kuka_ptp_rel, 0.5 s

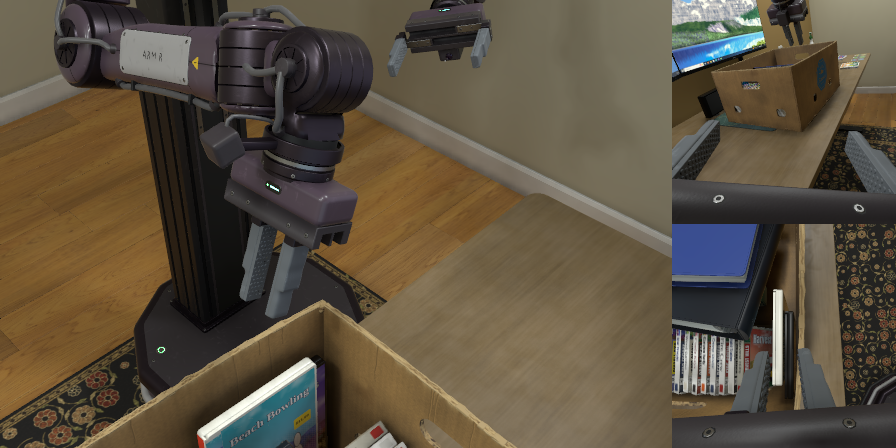R joints 31 23 -6 80 -5 -105 -92, 593 -418 315, 6 -41 -91, -100 -3 -5, 24. L joints 31 68 -93 113 26 24 -152, 386 78 282, 48 -88 -7, -85 -44 -27, 110. Torso joints 876. Camera 1002 -741 828, -54 55 -64, 71 70 0

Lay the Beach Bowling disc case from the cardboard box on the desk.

R: PTP_REL {A1 6.29, A2 -1.84, A3 1.73, A4 -9.37, A5 0.74, A6 -0.78, A7 -0.03}
L: PTP_REL {A1 -0.05, A2 0.07, A3 -0.04, A4 0.10, A5 0.05, A6 0.00, A7 -0.09}
